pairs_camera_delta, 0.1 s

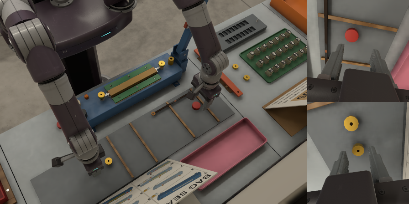R -198 213 941, -5 51 86, 52 75 -41, 41. L 174 -5 1054, -5 51 86, 57 72 -39, 52. Base. Camera 973, 5 -51 -86

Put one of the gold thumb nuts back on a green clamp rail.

R: position x=-1 y=+11 z=+16 rotation rx=-0.2 ry=+1.8 rz=+3.0 | L: position x=+0 y=+0 z=+0 | base forward=+0 left=+0 turn_left=+0.0
